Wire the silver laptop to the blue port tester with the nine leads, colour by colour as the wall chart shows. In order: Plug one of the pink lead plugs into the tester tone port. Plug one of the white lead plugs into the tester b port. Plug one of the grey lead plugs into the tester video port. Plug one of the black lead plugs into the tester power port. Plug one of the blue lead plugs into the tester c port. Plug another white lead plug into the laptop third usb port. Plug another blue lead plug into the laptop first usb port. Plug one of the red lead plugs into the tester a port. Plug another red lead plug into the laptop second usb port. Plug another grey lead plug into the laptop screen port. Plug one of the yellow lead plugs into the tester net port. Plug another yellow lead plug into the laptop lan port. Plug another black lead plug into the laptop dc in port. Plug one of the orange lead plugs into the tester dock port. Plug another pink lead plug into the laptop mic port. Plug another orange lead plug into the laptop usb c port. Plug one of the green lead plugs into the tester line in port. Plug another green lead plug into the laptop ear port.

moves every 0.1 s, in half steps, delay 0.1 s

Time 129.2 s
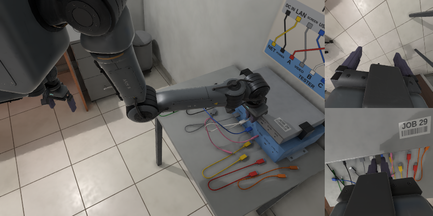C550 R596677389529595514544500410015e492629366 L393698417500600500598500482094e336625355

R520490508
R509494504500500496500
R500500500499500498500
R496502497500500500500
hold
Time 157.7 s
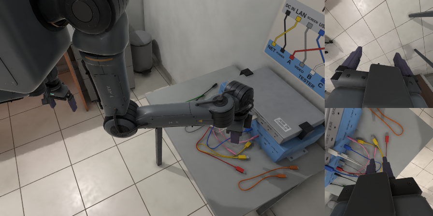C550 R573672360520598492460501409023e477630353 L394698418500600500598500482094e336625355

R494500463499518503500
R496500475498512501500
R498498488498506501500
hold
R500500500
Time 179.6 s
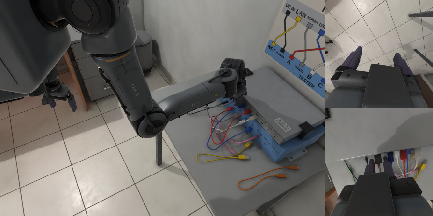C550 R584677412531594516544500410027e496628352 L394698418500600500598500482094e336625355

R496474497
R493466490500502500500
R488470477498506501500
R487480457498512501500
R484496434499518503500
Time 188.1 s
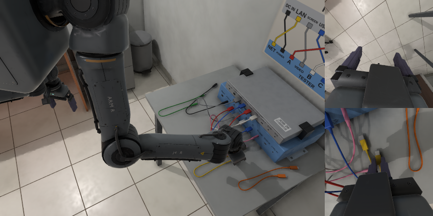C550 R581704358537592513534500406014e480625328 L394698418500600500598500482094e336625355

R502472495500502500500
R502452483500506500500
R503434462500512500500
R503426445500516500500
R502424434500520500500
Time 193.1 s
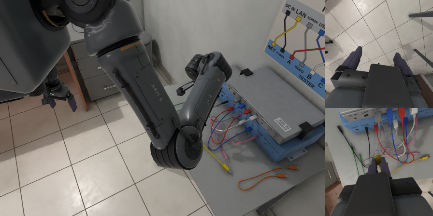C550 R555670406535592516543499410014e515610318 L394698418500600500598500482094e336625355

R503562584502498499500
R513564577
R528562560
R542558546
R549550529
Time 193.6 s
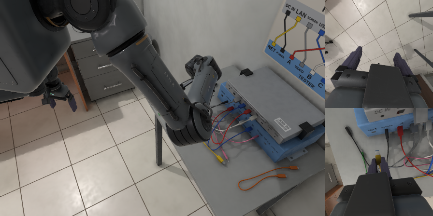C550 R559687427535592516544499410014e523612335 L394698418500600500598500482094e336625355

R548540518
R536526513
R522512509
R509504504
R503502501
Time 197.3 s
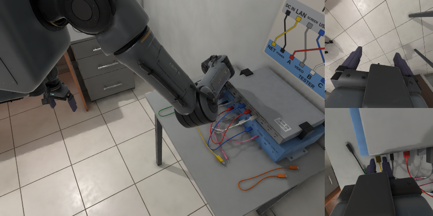C550 R573691433533593516544500410022e529611348 L394698418500600500598500482094e336625355

R496426497
R497436490
R497452486498504501500e491508505
R497472481499510503500
R496484475500518504500
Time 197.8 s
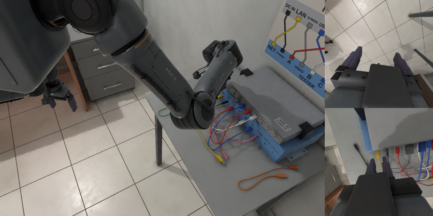C550 R572674431533593515542500409022e526613346 L394698418500600500598500482094e336625355

R491492462500526504500
R488496450500532504500
R488500441500534504500
R489500440499534503500e432538508
R488500441501534502500e409544524
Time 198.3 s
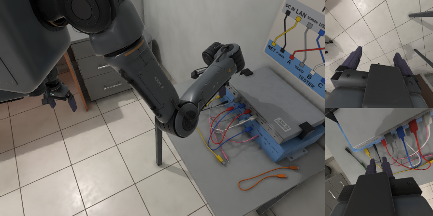C550 R570672418532595507515502401022e516619346 L394698418500600500598500482094e336625355

R486502442500534504500e402542533
R485502440500534504500e410530531
R485500440500536504500e423520517
R486500438500536504500e433514505
R485500440500534504500e444508500
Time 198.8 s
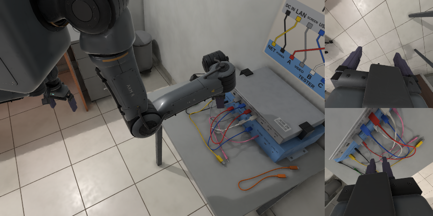C550 R566672401528596498482503402022e492629352 L394698418500600500598500482094e336625355

R487500439500534504500e454506501
R488500441500534504500e461504507
R488500441500534504500e464504509
R485500440501534502500e469502509
R485500440501534502500e471500508
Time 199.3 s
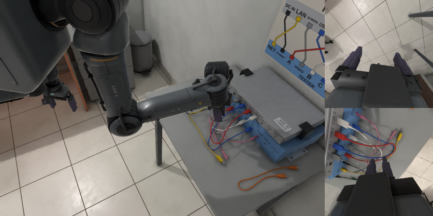C550 R562672384522597490451502413022e478630354 L394698418500600500598500482094e336625355

R486500442500534504500
R487500444500534504500
R488500450500530504500
R490500458500524504500
R494500471501516502500
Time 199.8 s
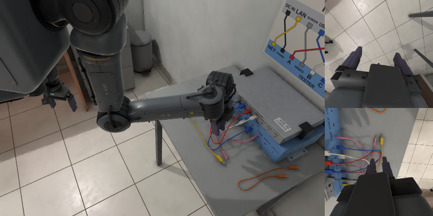C550 R558672369514598485426500432022e471630357 L394698418500600500598500482094e336625355

R495500482500510500500
R497500490498506501500
R498500496
hold
hold
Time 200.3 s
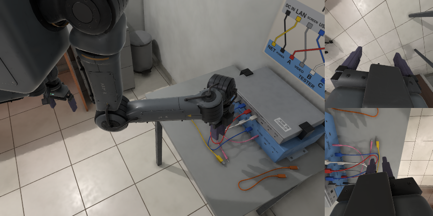C550 R558672365512598484422500438022e470630358 L394698418500600500598500482094e336625355

hold
hold
R505514493504502503503
R511528483510506506500
R517544476514510509500
R521556471516512510500
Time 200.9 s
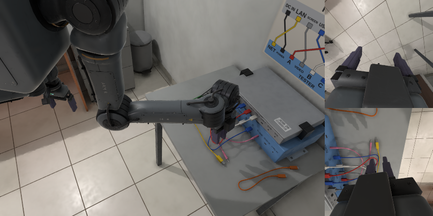C550 R559677363508599489420500440025e471630359 L394698418500600500598500482094e336625355

R520560469516510510500
R517560476514508511500
R509558486509506504500
R504554495
R498552496500500500500
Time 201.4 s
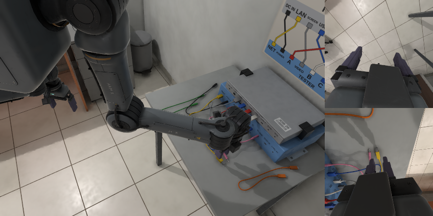C550 R564694357500600500415500447025e479630357 L394698418500600500598500482094e336625355

R499546498e509496452
R501532502
R499518498
R497508499
R495502498
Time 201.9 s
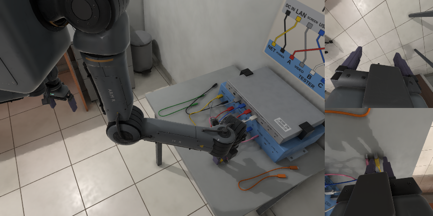C550 R563703356500600500415500447025e481630347 L394698418500600500598500482094e336625355

R494496497
R493494495
R494494497
R492494497
R491496496
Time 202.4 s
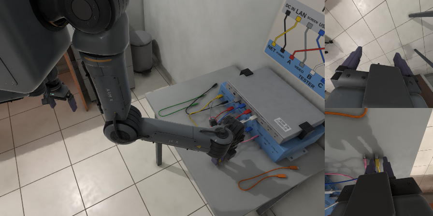C550 R562702355500600500415500447025e479630347 L394698418500600500598500482094e336625355

R490498494
R492498493
R493500495
R491502496
R491504496
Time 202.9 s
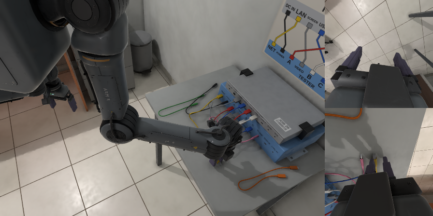C550 R559701354500600500415500447025e476630348 L394698418500600500598500482094e336625355

R493504495
R494504497
R495498496495500498500
R498490496491500496500
R505482502486500491500
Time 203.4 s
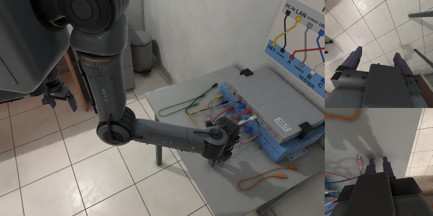C550 R558701353502600498415500447025e474630346 L394698418500600500598500482094e336625355

R512478510484500490500
R513482511485500492500
R511486512487500493500
R506492508492500493500
R503496505495500496500
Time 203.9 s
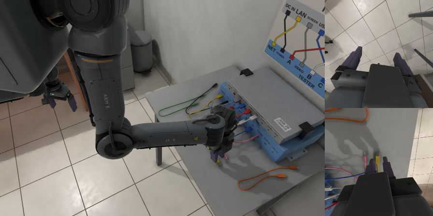C550 R560696355510598485415500447025e474628335 L394698418500600500598500482094e336625355

hold
hold
hold
hold
hold
R503500501504506503500
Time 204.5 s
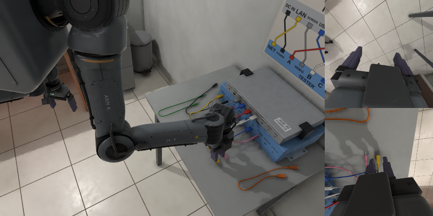C550 R561696356511598483415500447025e475627332 L394698418500600500598500482094e336625355

R503502501509510504500
R502504504514514506500
R501506502518518509500
R502506504516516510500
R502506504513514507500
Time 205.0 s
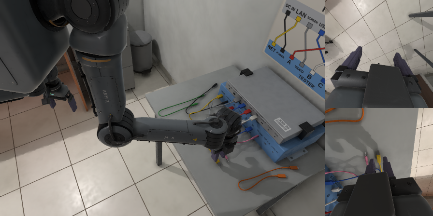C550 R561697356503600495409501458025e474630345 L394698418500600500598500482094e336625355

R503514501509510504500
R501524497
R502524499
R500520500
R503512501
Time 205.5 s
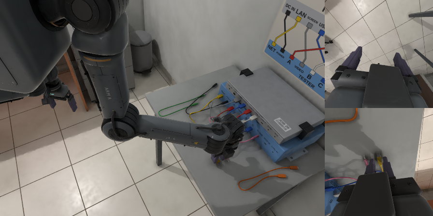C550 R562702357500600500407500463025e477630350 L394698418500600500598500482094e336625355

R505502502
R506496503
R506494503
R508492503
R510492502
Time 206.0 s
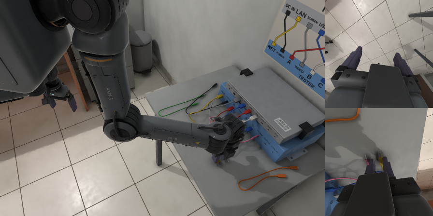C550 R563702357500600500407500463025e478630349 L394698418500600500598500482094e336625355

R511496503
R509498504
R509500504
R509502504
R509502504
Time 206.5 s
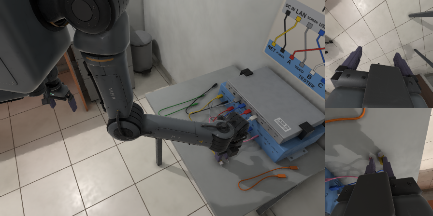C550 R566701358500600500407500463025e480630350 L394698418500600500598500482094e336625355

R508502503
R508504503
R507504501
R504496500496500497500
R501486497491500496500
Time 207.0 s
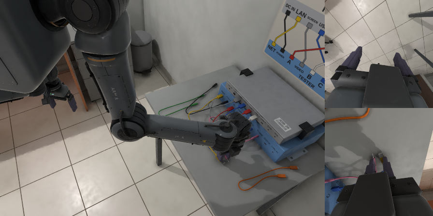C550 R568702359500600499407500463025e483630349 L394698418500600500598500482094e336625355

R492480497485500497500
R486478498481500494500
R484482499483500493500
R483488498488500495500
R488492499492500497500
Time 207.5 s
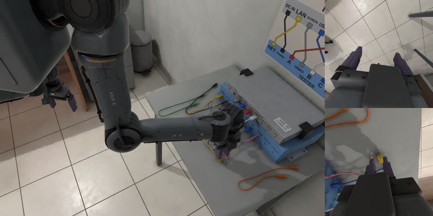C550 R565697358506599485407500463025e479629340 L394698418500600500598500482094e336625355

R494496501495500498500
R498498501
hold
hold
R500500500
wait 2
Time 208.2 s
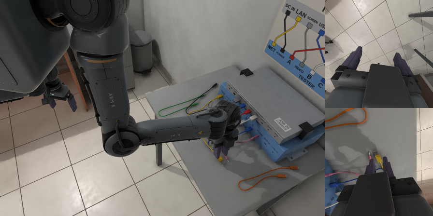C550 R564696358507598482407500463025e478628337 L394698418500600500598500482094e336625355

R500502500500494500497
R499502503500486500500
R499504503501480502500
R499506503503476501500
R501506502503478501500e505498488
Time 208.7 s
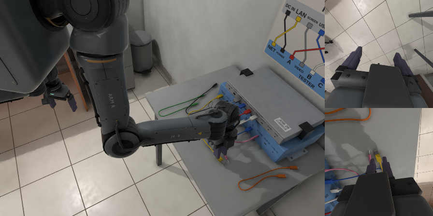C550 R564697359509598483412500452022e478628336 L394698418500600500598500482094e336625355

R498508501501484502500
R500520500
R499534503502498499500
R500532500
R499522498500500500500
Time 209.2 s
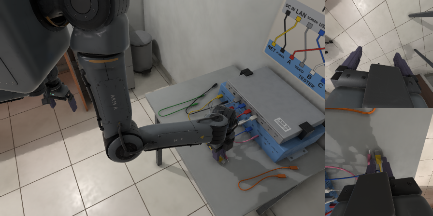C550 R563703359510598485417500444022e481627332 L394698418500600500598500482094e336625355

R500512500
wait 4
R500500500500500500478
hold
hold
hold
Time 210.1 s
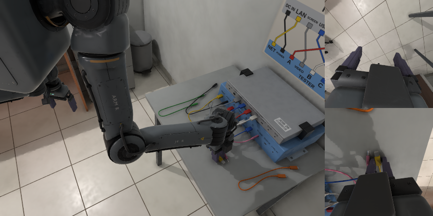C550 R563705359510598485417500444022e482626331 L394698418500600500598500482094e336625355

hold
hold
hold
hold
Re510496493
Re522492482
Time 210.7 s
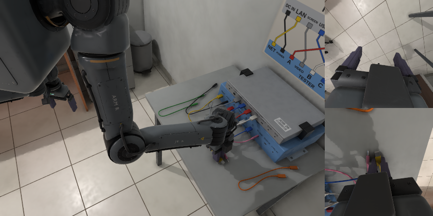C550 R563705359510598485417500444014e482626331 L394698418500600500598500482094e336625355

Re528490476
Re533488476
R500502500e538484474
Re541480474
R499498498e534482474
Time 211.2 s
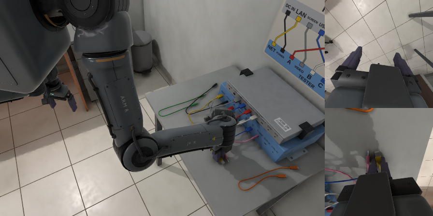C550 R563705359510598485417500444014e490623324 L394698418500600500598500482094e336625355

R489484492e505492484
R480474488500498500500
R479480490500494500500
R481486494498488501500
R479486495500480500500
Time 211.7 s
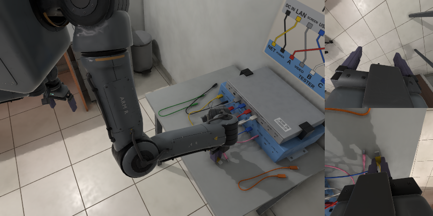C550 R559700357511598486419500441014e491621320 L394698418500600500598500482094e336625355

R473484496500472500500
R469484496500466500500
R469484500501464502500
R472484508501464502500e500478464
R476482515500464500500
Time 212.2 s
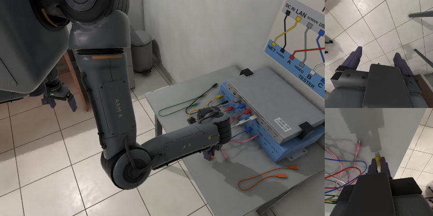C550 R552696356514598489440500420014e486617311 L394698418500600500598500482094e336625355

R481480519500464500500
R483480524500464500500
R486480530500464500500e524482485
R484480531500464500500e531480486
R486478530500464500500
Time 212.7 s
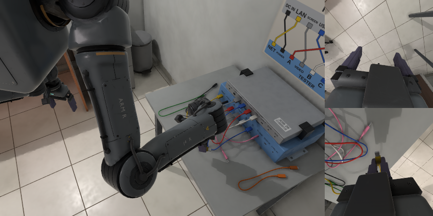C550 R547690363518598495472500404014e490611304 L394698418500600500598500482094e336625355

R486480530501464502500
R485480532501464502500
R485480532500464500500
R489480531500464500500
R491480531500462500500
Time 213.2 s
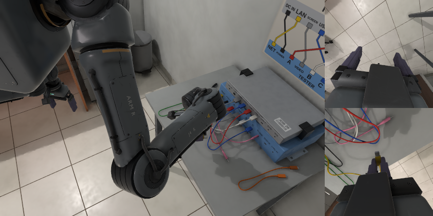C550 R542684372518598501507500400014e495608303 L394698418500600500598500482094e336625355

R493482530498464501500
R493484530500466500500e537490506
R497486529500468500500e547478500
R501484529500474500500e563470504
R508478541500486500500e583470520
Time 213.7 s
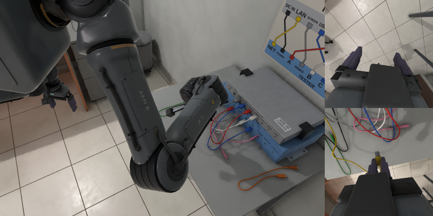C550 R541679380517598507539499408014e505605304 L394698418500600500598500482094e336625355

R516474557501494502500e602468544
R530470577e619458569
R546470584e623446585
R559474580e612434586
R565482570e591430581
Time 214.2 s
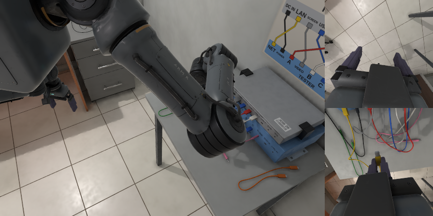C550 R549672399516598508544500410014e534594319 L394698418500600500598500482094e336625355

R571490560e560452568
R576498551e530482554
R576504542500500500500
R570510536
R554522526
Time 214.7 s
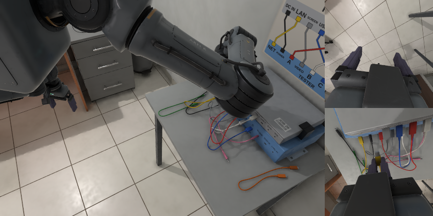C550 R569671414516598507543500410014e549584337 L394698418500600500598500482094e336625355

R533532517
R517530507
R505520502
R501510502
hold
